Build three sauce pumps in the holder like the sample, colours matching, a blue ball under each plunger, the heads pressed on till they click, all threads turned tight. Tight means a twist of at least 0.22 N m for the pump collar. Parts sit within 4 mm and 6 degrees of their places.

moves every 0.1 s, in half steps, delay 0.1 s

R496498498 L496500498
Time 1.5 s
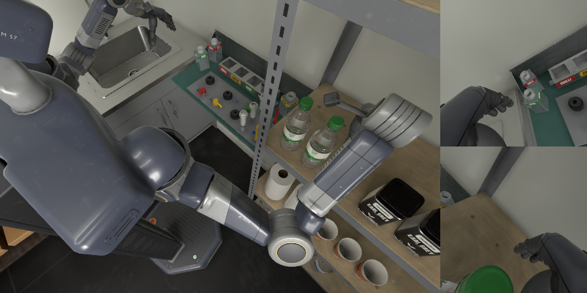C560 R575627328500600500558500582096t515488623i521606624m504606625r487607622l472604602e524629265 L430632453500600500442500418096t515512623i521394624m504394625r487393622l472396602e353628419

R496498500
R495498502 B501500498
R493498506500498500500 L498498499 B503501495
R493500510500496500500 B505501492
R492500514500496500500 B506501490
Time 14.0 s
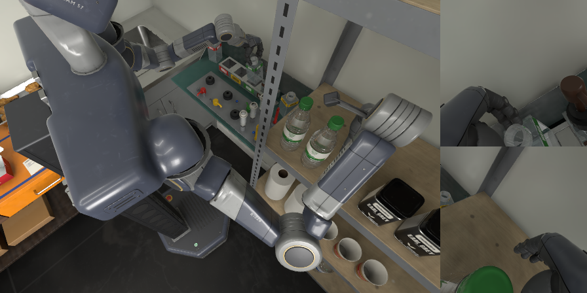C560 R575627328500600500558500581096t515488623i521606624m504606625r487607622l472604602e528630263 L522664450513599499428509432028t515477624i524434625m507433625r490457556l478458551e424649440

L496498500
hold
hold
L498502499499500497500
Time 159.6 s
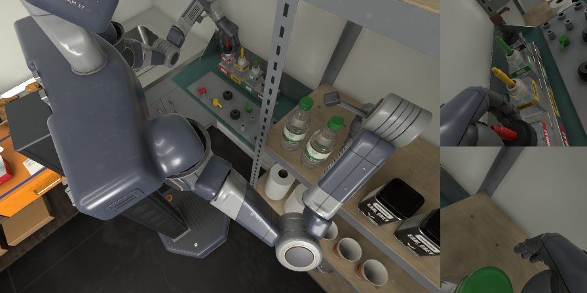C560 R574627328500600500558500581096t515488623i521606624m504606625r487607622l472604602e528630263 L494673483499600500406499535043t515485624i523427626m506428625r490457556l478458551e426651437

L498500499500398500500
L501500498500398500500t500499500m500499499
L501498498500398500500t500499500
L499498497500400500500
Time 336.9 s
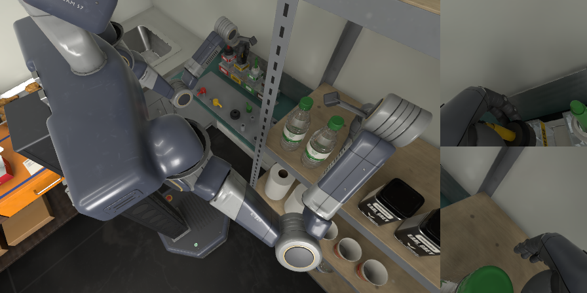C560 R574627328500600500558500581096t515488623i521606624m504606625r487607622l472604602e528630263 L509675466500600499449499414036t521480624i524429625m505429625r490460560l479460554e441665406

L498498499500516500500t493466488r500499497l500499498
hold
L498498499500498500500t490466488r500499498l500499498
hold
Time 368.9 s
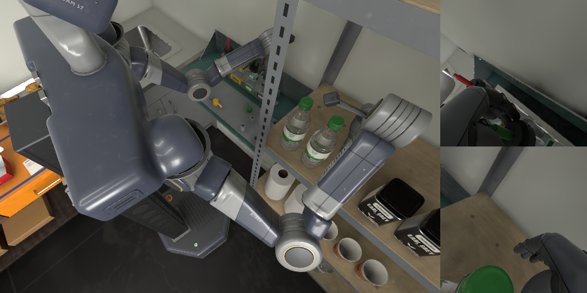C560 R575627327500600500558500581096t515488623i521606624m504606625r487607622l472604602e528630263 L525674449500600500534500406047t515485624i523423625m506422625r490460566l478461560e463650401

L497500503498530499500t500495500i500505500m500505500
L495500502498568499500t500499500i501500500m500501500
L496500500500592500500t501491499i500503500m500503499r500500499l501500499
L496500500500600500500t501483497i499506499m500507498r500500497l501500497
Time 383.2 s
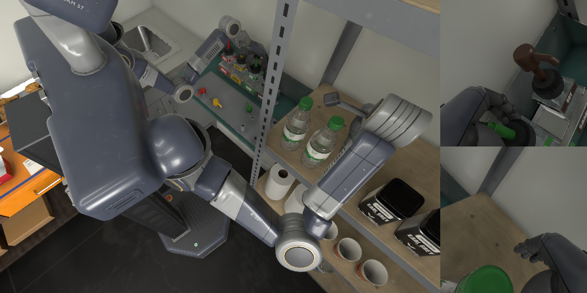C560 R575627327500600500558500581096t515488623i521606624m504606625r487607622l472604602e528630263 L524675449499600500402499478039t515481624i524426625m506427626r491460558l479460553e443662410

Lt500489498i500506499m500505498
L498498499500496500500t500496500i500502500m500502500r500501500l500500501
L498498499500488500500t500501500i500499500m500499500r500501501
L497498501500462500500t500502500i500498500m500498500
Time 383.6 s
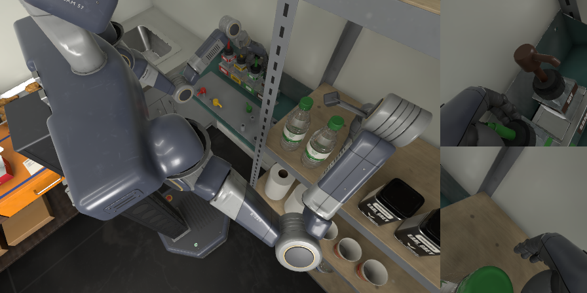C560 R575627328500600500558500581096t515488623i521606624m504606625r487607622l472604602e528630263 L524675449499600500403499474041t515482625i524426625m506426626r491460558l479460553e443662410

L497500501500434500500t500503500i500496500m500497500
L498498499500422500500m500497500
L498498499500418500500
L497498501500418500500m500498500r500500501l500501501e525490487
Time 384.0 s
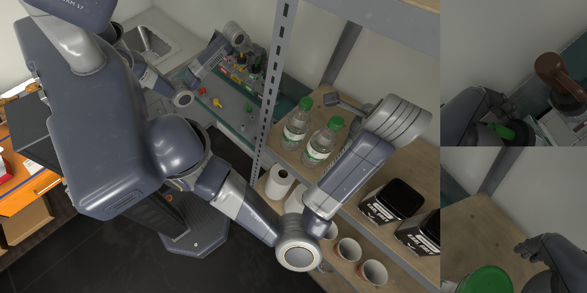C560 R574627327500600500558500581096t515488623i521606624m504606625r487607622l472604602e528630263 L524675449499600499431499427047t515484625i524422625m506423626r491460559l479460553e445663404

L497500501500424500500r500500502l500501503
L497498501500452500500r499499505l500501504
L497498501500482500500
Lr500500504l500499503
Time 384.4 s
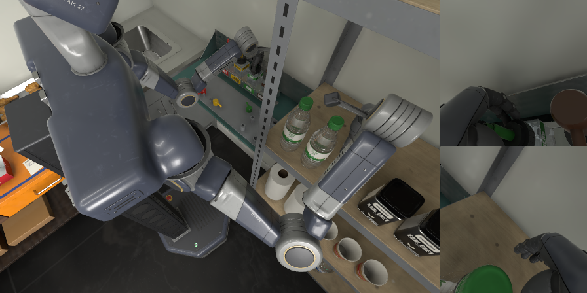C560 R575627327500600500558500581096t515488623i521606624m504606625r487607622l472604602e528630263 L524675449500600499463499407048t515485625i524422625m506422626r490460563l478461557e449661403

Lr500500502l501500502
L496500500500502500500t500495500i500504500m500505500r500500503l501500502
L498500499503504499500i500505500m500506500r500500502
L498500499503504499500t500495500i500505500r500500501
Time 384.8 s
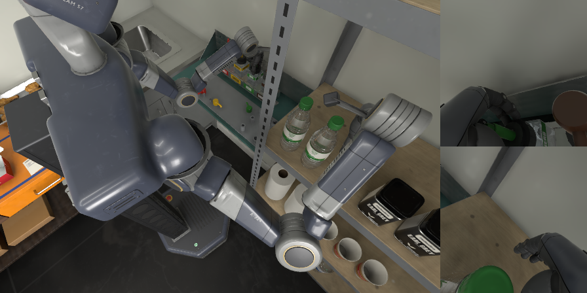C560 R575627327500600500558500581096t515488623i521606624m504606625r487607622l472604602e528630263 L524675449500600500462500408042t515482625i524425625m506425626r490460566l479461559e449661403

L498498499500504500500t500500499i500505500m500501500
L497498501500506500500t500493499i499503500m500504499
L497500501500518500500t501480496i499509498m500510497r500500497l500500498
L496498500500530500500t503468492i498513497m499515495
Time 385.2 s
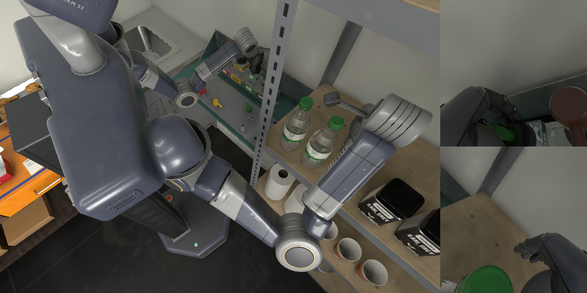C560 R575627327500600500558500581096t515488623i521606624m504606625r487607622l472604602e528630263 L525675449500600500455500411039t515481624i524427626m506427626r490460566l479461559e448662403

L496498500500534500500r500500497l501500497
L497498501501536498500t502470491i498515496m500516494r500500497l501499497
L497498501499536497500r500500497
L497498501498534499500t501468490i499516496m500517494r500500497l500500498
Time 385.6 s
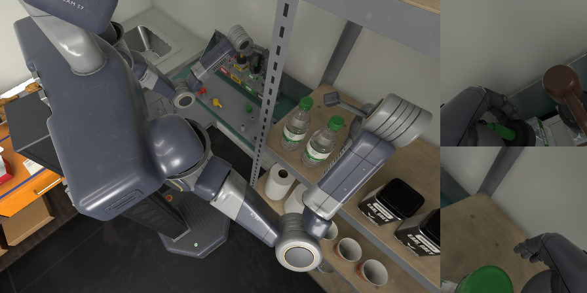C560 R574627327500600500558500581096t515488623i521606624m504606625r487607622l472604602e528630263 L524675449500600500433500426037t517480624i523427625m506427625r490460561l479460555e444664404

L498498499500526500500t501466489i499518496m500518494r500500497l500500498
L498498499501516498500t500466488l500500498
L498498499501512498500t499466488r500499497l500499498
L498498499500512500500i498517495l500499498
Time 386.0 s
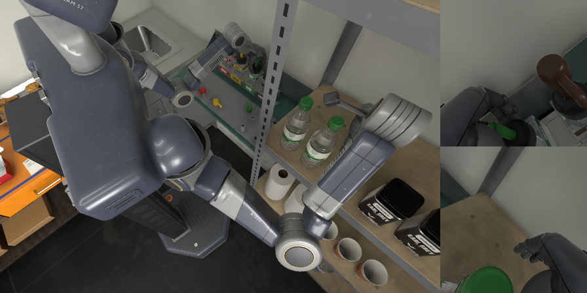C560 R574627328500600500558500581096t515488623i521606624m504606625r487607622l472604602e528630263 L524675449500600500423500436037t518480624i524428626m506428625r490460558l479460553e443664405

L498498499500514500500
L498498499500514500500
L498498499500512500500t497466489r499499499l500499499
L498498499500510500500
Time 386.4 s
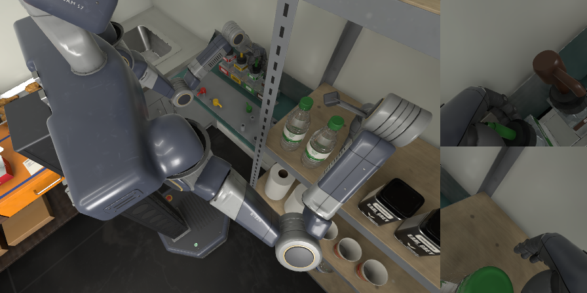C560 R575627328500600500558500581096t515488623i521606624m504606625r487607622l472604602e528630263 L524675450500600500418500443037t519480624i524428625m506428625r490459557l478459552e443664406

L496498498501510498500
L496498498499510497500t495466488r500498499
L498498499498510499500
L498498499500510500500
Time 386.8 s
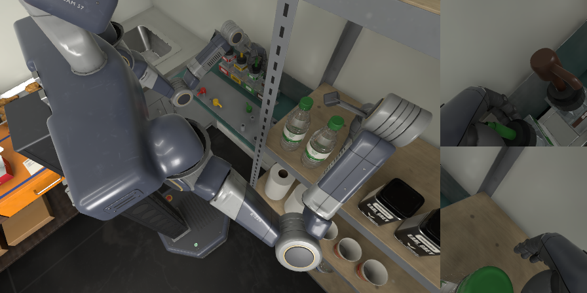C560 R575627328500600500558500581096t515488623i521606624m504606625r487607622l472604602e528630263 L524675450500600500414500448037t519480624i524428625m506428625r490457556l478458551e442664407

L497498497500510500500
L497498497500512500500t493466488m500516494
L498498499500512500500
L498498499500512500500
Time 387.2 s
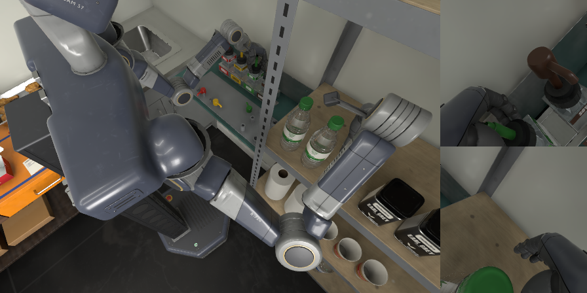C560 R575627328500600500558500581096t515488623i521606624m504606625r487607622l472604602e528630263 L524675449500600500411500454037t519479624i524428625m505428625r490457556l478458551e442664407

L496498498500498500500
hold
Lt492466488
hold
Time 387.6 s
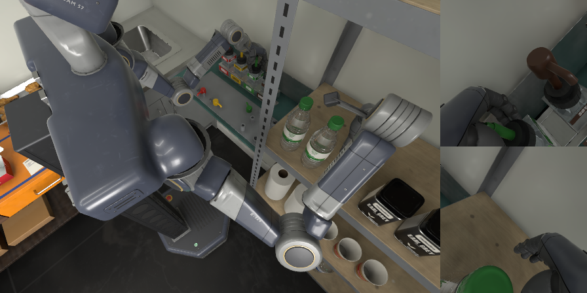C560 R575627327500600500558500581096t515488623i521606624m504606625r487607622l472604602e528630263 L524675449500600500412500452037t518479624i524428625m505428625r490457556l478458551e442664407

hold
hold
L497498501500508500500
L497498501500514500500t492466488m501517494
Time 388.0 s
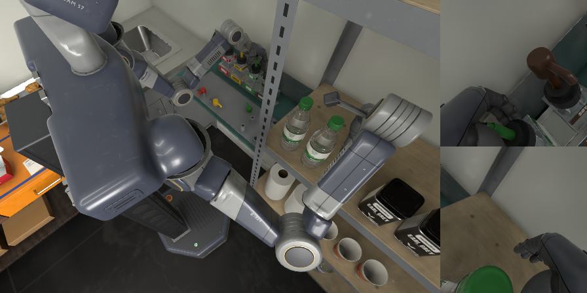C560 R575627327500600500558500581096t515488623i521606624m504606625r487607622l472604602e528630263 L524675449500600500412500453037t518479624i524428625m505428625r490457556l478458551e442664407

L496498500500516500500
L497498501501516498500
Lt490466488
L496498500500506500500
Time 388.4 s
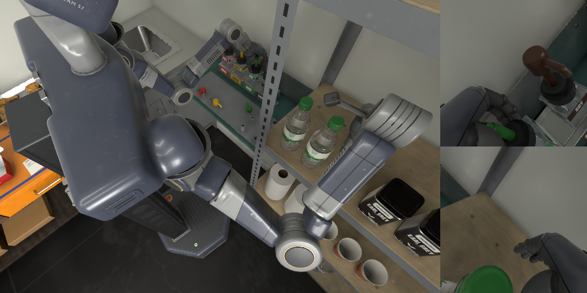C560 R575627327500600500558500581096t515488623i521606624m504606625r487607622l472604602e528630263 L524675449500600500408500460037t518479624i524428625m506428625r490457556l478458551e442664408

hold
hold
Lt489466488
hold
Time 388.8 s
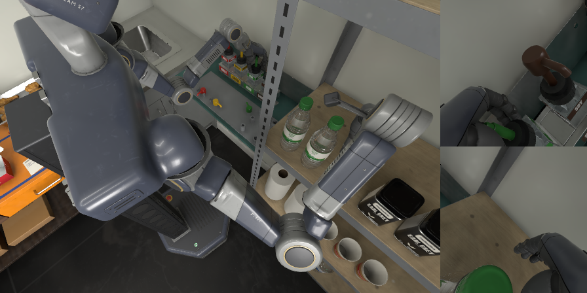C560 R575627327500600500558500581096t515488623i521606624m504606625r487607622l472604602e528630263 L524675449500600500408500460037t518479624i524428625m506428625r490457556l478458551e442663408

L497498501498508499500
L497498501498512499500t488466488
L496498500500514500500
L496498500500514500500
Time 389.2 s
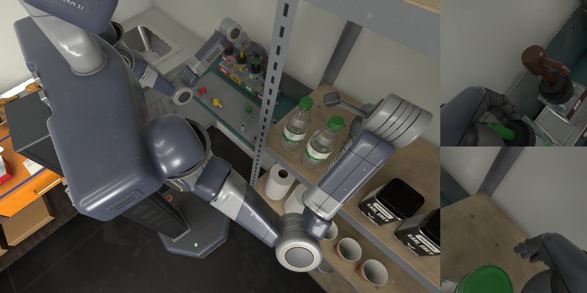C560 R575627327500600500558500581096t515488623i521606624m504606625r487607622l472604602e528630263 L524675449500600500407500464037t518479624i524428625m506428625r490457556l478458551e442663409

L497498501500512500500
hold
hold
hold
Lt490475493i499511498m500512497
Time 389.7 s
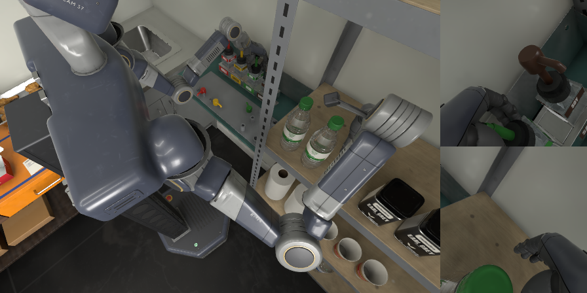C560 R575627327500600500558500581096t515488623i521606624m504606625r487607622l472604602e528630263 L524675449500600500405500467037t518480624i524428625m506428625r490457556l478458551e442663409

L495496502t496493498i500503499m500504499
Lt500501500i500499500m500499500
Lt500502500i500498500m501498500
Lt499503500i500497500m500497500
L498496499t498505500i500496500m500496500
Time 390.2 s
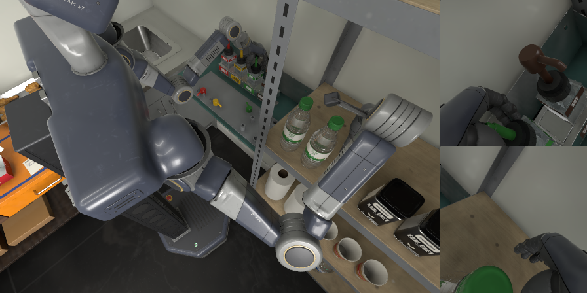C560 R575627328500600500558500581096t515488623i521606624m504606625r487607622l472604602e528630263 L524675449500600500405500469042t519482625i524425625m506425626r490457556l478458551e442663409

L498484499t497508500i500492500m500492500r500501502l500501501
L498466499t497505500i500495500m501495499r500502506l501502505
L498440499t497502500i500498500r500502504l500502504
L495418498t498499500r500502507l501501506
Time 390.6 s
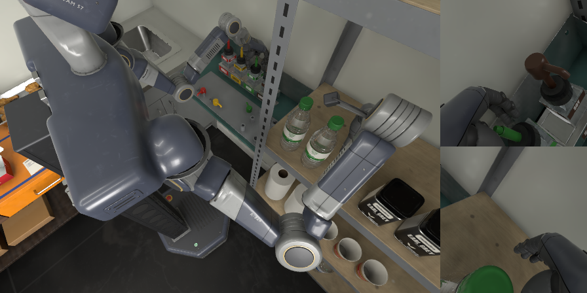C560 R575627327500600500558500581096t515488623i521606624m504606625r487607622l472604602e528630263 L524667449500600500405500469055t516488625i524419625m506419625r490459560l478460555e445660412

L480416491500492500500
L464428482500482500500r500501505l501501504
L444468468500472500500r500500502l500500502
L429506459500466500500l500500501
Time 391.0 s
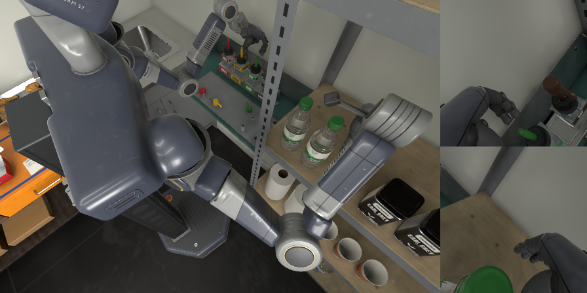C560 R575627327500600500558500581096t515488623i521606624m504606625r487607622l472604602e528630263 L517653445500600500409500457053t515487625i524419625m506419625r490460566l479461559e447659412

L422528454500464500500
L423534457499462502500
L422542463499462502500
L425548466499464502500
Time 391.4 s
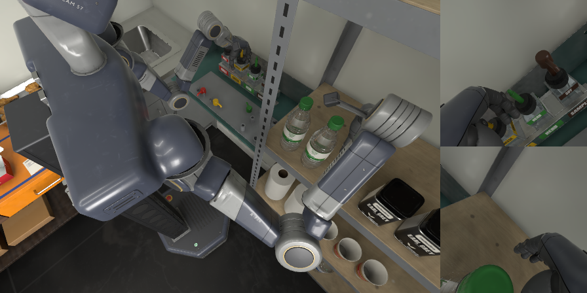C560 R574627327500600500558500581096t515488623i521606624m504606625r487607622l472604602e528630263 L501660436500600500425501434053t515487625i524419625m506419625r490460566l479461559e435669401

L427554472500464500500
L432560476500464500500
L438570477499466502500
L446578478499472502500
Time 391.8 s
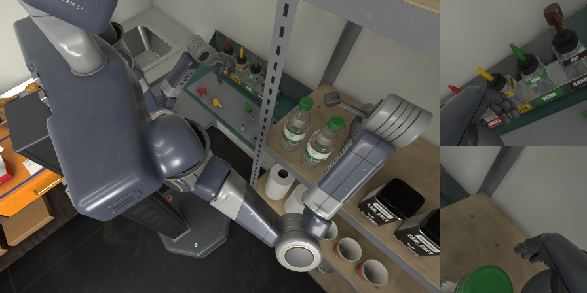C560 R574627327500600500558500581096t515488623i521606624m504606625r487607622l472604602e528630263 L487674430500600500445500416053t515487625i524419625m506419625r490460566l479461559e417675390

L453580479500484500500
L456578480
L465560484
L476538489
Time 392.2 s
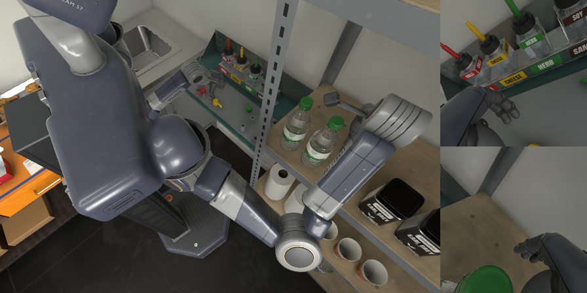C560 R574627327500600500558500581096t515488623i521606624m504606625r487607622l472604602e528630263 L478690426500600500452500413053t515487625i524419625m506419625r490460566l479461559e398675380

L487518494
hold
L497500501
hold
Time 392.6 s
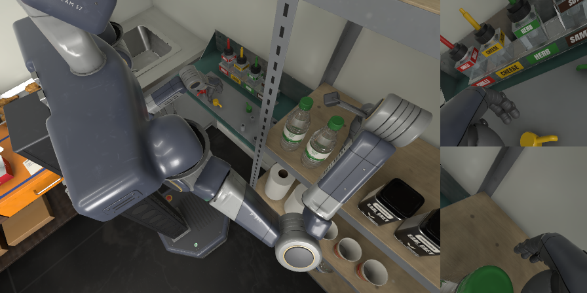C560 R575627328500600500558500581096t515488623i521606624m504606625r487607622l472604602e528630263 L476692425500600500451500413053t515487625i524419625m506419625r490460566l479461559e396674378

L497500501t500496500i500504500m500504500
L498508499500498500500t500495500i500505500
L498518499i500505500m500505500
L498526499498496499500t500496500i500505500m500504500
L498530499t500496500i500505500m500504500
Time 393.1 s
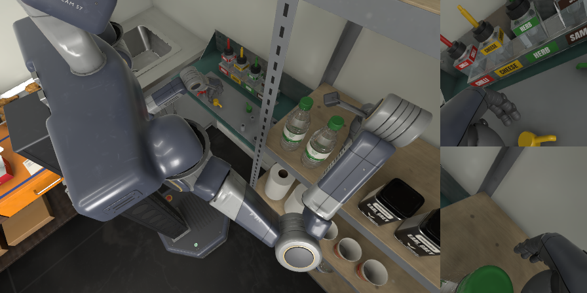C560 R575627327500600500558500581096t515488623i521606624m504606625r487607622l472604602e528630263 L477695425500600500453500412044t515483625i524424625m506424625r490460566l479461559e395674378

L497528501500498500500t500496500i500505500m500504500
L497520501t500496500i500505500m500504500
L497510501t500495500i500505500m500504500
Lt500495500i500505500m500504501
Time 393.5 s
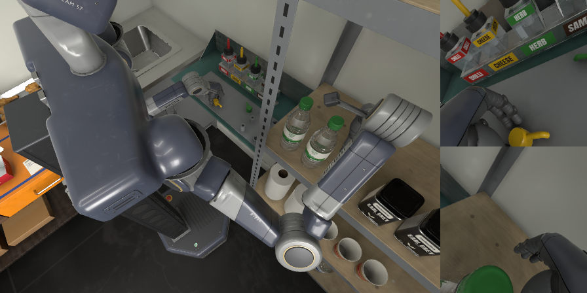C560 R575627327500600500558500581096t515488623i521606624m504606625r487607622l472604602e528630263 L477700425500600500454500411034t515479625i524430625m506429625r490460566l479461559e393673377

Lt500495500i500505500m500504501
Lt500495500i500505500m500505500
Lt500495500i500505500m500506500
Lt499500500i500501500m500506500
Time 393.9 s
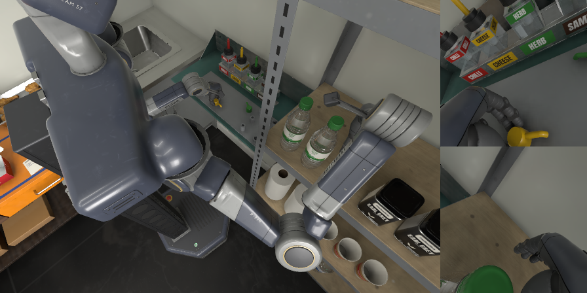C560 R575627327500600500558500581096t515488623i521606624m504606625r487607622l472604602e528630263 L477700425500600500454500411024t515474625i524435626m506434626r490460566l479461559e393673377

Lm500506500
Lt501490497i499505498m500503498
Lt502481495i498509498m500504497r500500497l500500497
Lt501486497i499506499m500502498l501500497
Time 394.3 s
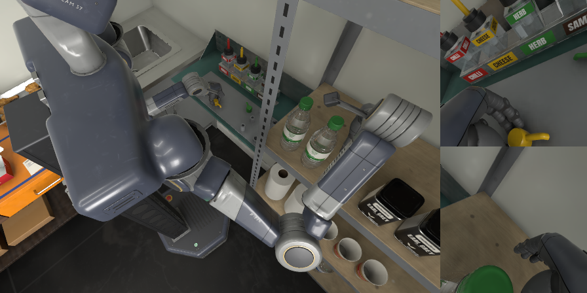C560 R575627327500600500558500581096t515488623i521606624m504606625r487607622l472604602e528630263 L477700425500600500454500411022t515474625i524437625m507437626r490460566l479461559e393673377

L498498499t501485496i499508498m499505498r500500497
L499486502t501484496i498510497m499507497r500500497l501499498
L503470508500504500500i498510497l501500498
L514454522500520500500t502484496r500500497l500500498
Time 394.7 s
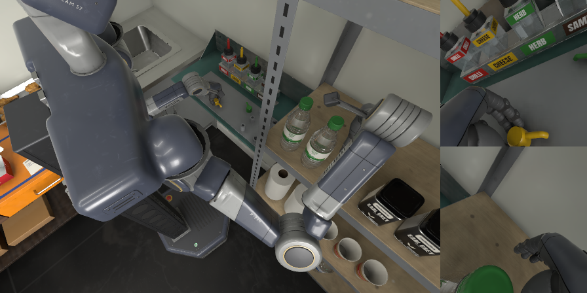C560 R575627327500600500558500581096t515488623i521606624m504606625r487607622l472604602e528630263 L477698425500600500453500411021t515472624i524437626m506436625r490460562l479460556e395674378

L527444537500538500500r500500497l500500498
L534438546500550500500
L537436550498558499500t502483495r500499498l500499498
L537436550498562499500t502481494i498511496m500508497r500499498l500499498
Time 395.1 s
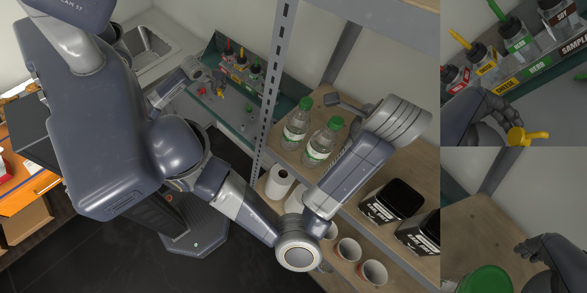C560 R575627327500600500558500581096t515488623i521606624m504606625r487607622l472604602e528630263 L484686433500600500429499429021t515472624i524437626m506436625r490460559l479460553e410675385

L537436550501564498500t503479494i498512496m500509497
L537436550501564498500t503478493i498513496m500509496r499499499l500499499
L537436550500562500500l500499499
L537436550500562500500r499499499
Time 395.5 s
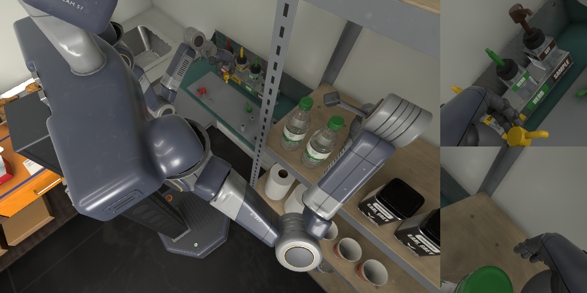C560 R575627327500600500558500581096t515488623i521606624m504606625r487607622l472604602e528630263 L493672444500600499405499470020t515472624i524437626m506437625r490459557l478459552e429670402

L539436550501564498500
L539436550501562498500
L537436550501560498500r500498499
L537444550501556498500
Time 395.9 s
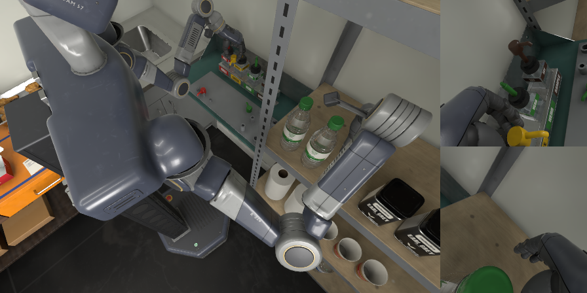C560 R575627328500600500558500581096t515488623i521606624m504606625r487607622l472604602e528630263 L502658456499600500401499517020t515472624i524437626m506437625r490458556l478458551e443656423

L537458550500548500500
L529484537500530500500
L518506523501512498500
L506512511
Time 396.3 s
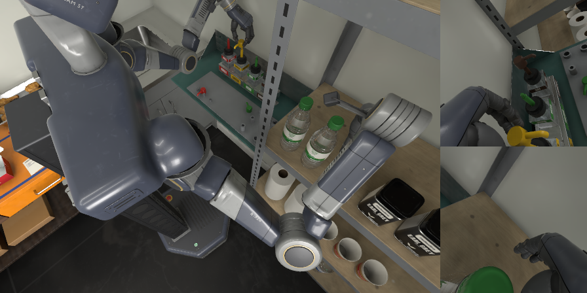C560 R575627328500600500558500581096t515488623i521606624m504606625r487607622l472604602e528630263 L509652465499600499411499546020t515472624i524437626m506437625r490457556l478458551e448643432

Lt502481494i498511496m500507497
Lt502485496i498510497m500505498
hold
hold
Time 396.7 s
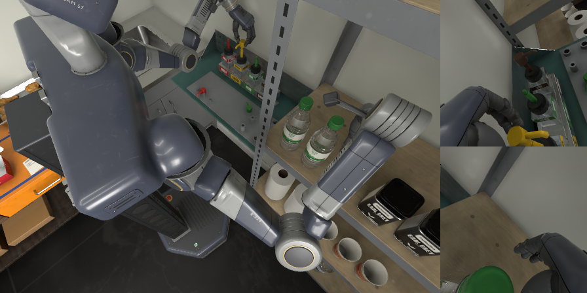C560 R574627327500600500558500581096t515488623i521606624m504606625r487607622l472604602e528630263 L510653466500600500411500546020t515472624i524437626m506437625r490457556l478458551e448643432

hold
hold
L498498499
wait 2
L498500499499500502500
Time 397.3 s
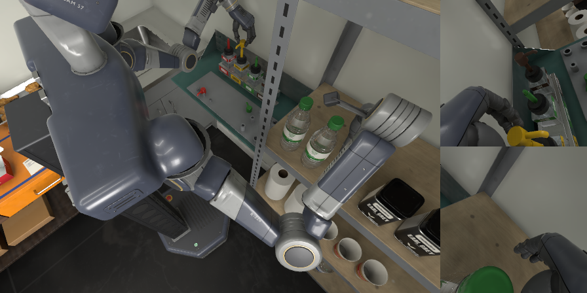C560 R574627328500600500558500581096t515488623i521606624m504606625r487607622l472604602e528630263 L510653466500600500411500546021t515472624i524437626m506437625r490457556l478458551e448643432

L496504500498502504500
L496506500498504505500
L496506500497504507500
L496506500498502505500
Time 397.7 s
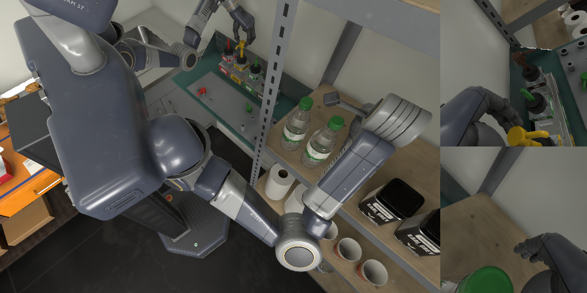C560 R575627328500600500558500581096t515488623i521606624m504606625r487607622l472604602e528630263 L510654466495600498412497548021t515472624i524437626m506437625r490457556l478458551e449641433

L496506500
L496508500
L496510498
L498512499
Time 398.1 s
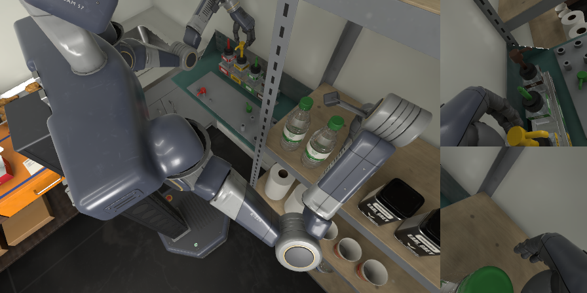C560 R574627327500600500558500581096t515488623i521606624m504606625r487607622l472604602e528630263 L509656466495600498412496548020t515472624i524437626m506437625r490457556l478458551e448642433

L498516499t501482495i499512496m500506498
Lt502480494i498513496m500507498
L497514501t502478493i498513495m500508497
L497512501
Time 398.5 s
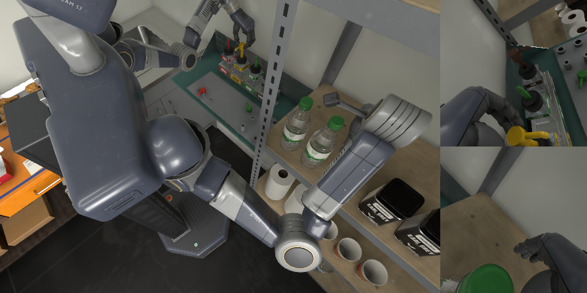C560 R574627327500600500558500581096t515488623i521606624m504606625r487607622l472604602e528630263 L510657466495600498412497548020t514472624i524437626m506437625r490457556l478458551e448642433

hold
hold
Lt501489497i499506498m500504499
L496512500t500499500i500500501m500501500
Lt500501500i500498500m500498500
